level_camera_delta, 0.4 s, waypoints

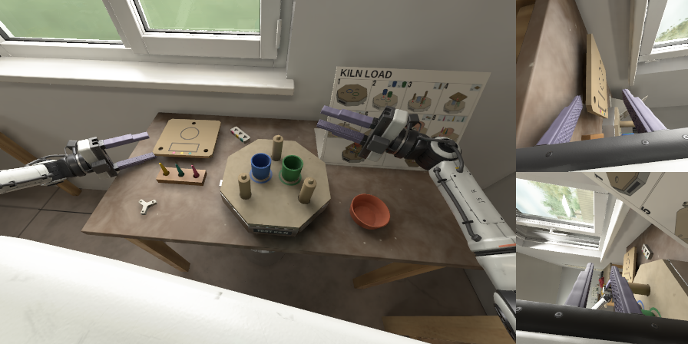R 176 319 421, -86 0 50, 0 100 0, 32. L -370 467 462, 83 14 54, 11 -99 8, 76. Base. Camera 523, 0 80 60, 100 0 0

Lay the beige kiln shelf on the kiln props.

R500500500 L533505522500500500500 B500500500
